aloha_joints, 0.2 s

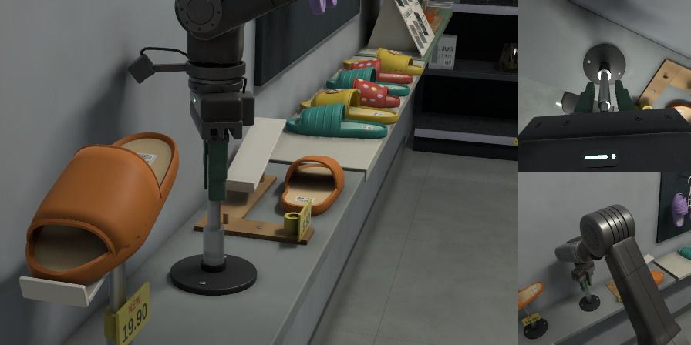R joints 32 46 69 0 65 -18, 517 -365 122, 0 0 -100, -25 -97 0, 32. Torso joints 431. Camera 900 554 464, -41 -86 -31, -90 43 2
[0.561, 0.805, 1.209, -0.002, 1.127, -0.311, 0.29, 0.431]

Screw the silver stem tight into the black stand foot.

[0.560, 0.806, 1.207, -0.001, 1.129, -0.815, 0.29, 0.431]
